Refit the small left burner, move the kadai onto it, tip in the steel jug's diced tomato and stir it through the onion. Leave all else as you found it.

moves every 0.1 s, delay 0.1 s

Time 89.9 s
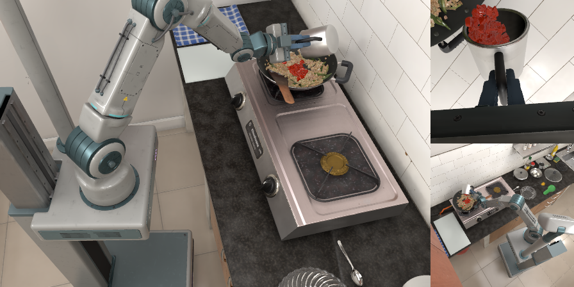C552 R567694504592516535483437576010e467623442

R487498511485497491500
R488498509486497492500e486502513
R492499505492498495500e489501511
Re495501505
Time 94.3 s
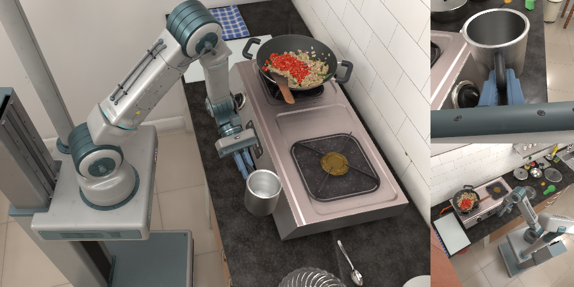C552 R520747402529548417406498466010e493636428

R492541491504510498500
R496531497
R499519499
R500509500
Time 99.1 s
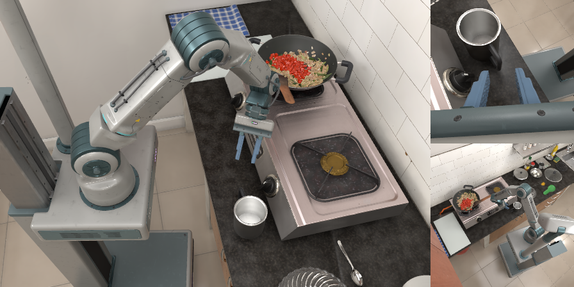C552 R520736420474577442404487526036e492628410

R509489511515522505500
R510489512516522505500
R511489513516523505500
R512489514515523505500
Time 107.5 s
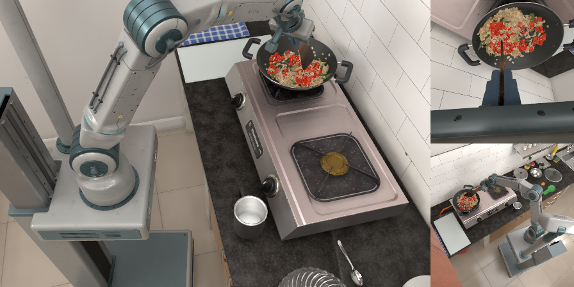C552 R565681482525583550413497548004e480617402

R551499477506487507500
R547504479506491508500
R542513481505496509500
R527517489503499507500
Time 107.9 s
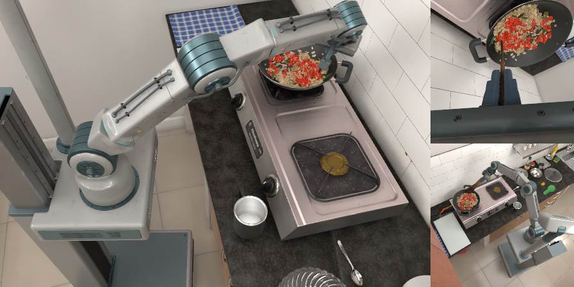C552 R585684473506581558408482535004e502639401

R510514497
R493513504
R481517507
R472519511
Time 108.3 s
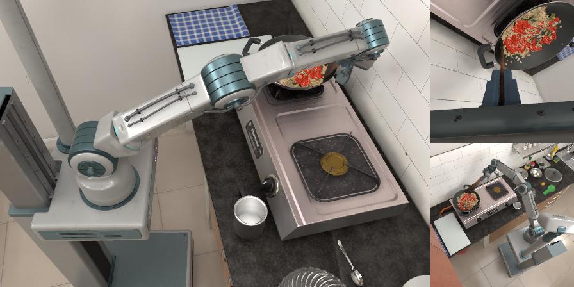C552 R584691474505580559409480535004e503640399

R465516514
R460510516
R459504517
R460493517499498500500
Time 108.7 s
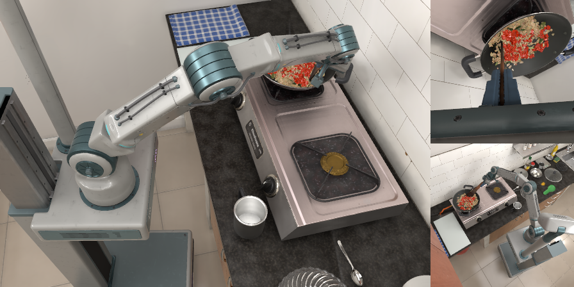C552 R569695479507580559409481537004e494629397

R463480515498498497500
R459470512497494492500
R450467510496487486500
R445473508496483483500
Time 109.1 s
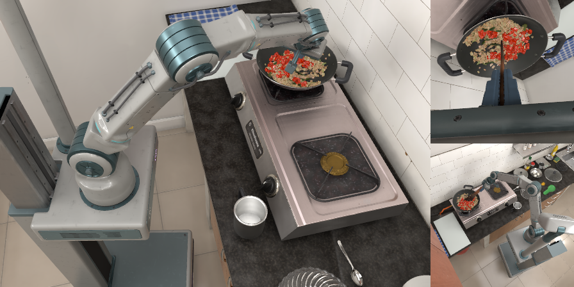C552 R554687484511582557405491531004e478615397

R443483507496483482500
R447498506496487483500
R453512506497494485500
R470517504498499491500
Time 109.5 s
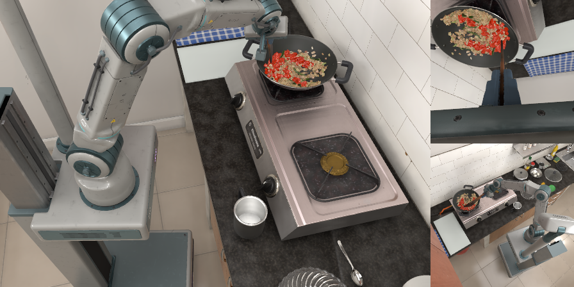C552 R530683487521581555402519511004e456604397

R489515502499500496500
R508516499
R521520497
R530520496
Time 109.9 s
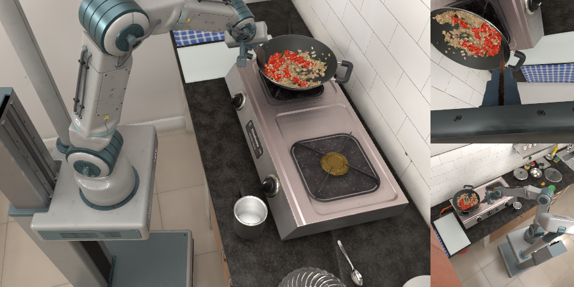C552 R527690487526580554404525510004e460605397

R537517495
R542511494
R543506493
R542494493500502501500
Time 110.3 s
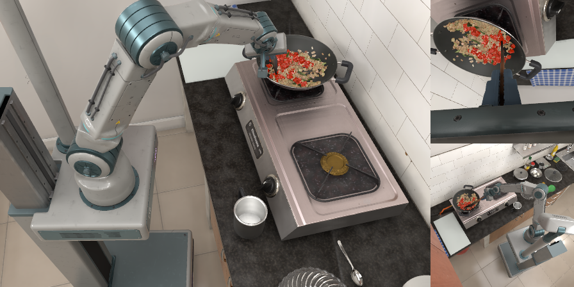C552 R543696485524580555403523509004e475613396

R540480493500502505500
R529478496500502505500
R513489498
hold
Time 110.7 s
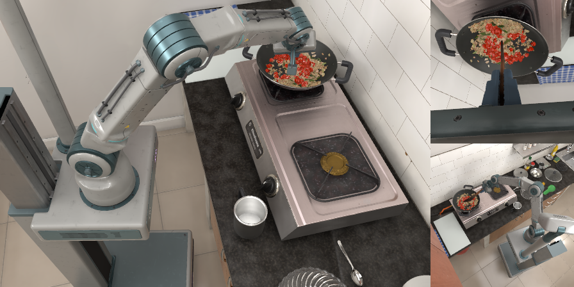C552 R557690483520581555402517511004e481617397

hold
hold
hold
hold
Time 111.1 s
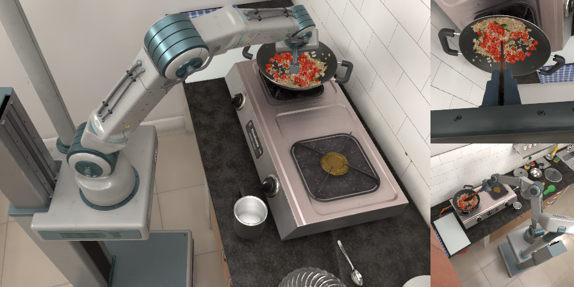C552 R557689483520581555402517511004e481617397

hold
hold
hold
hold
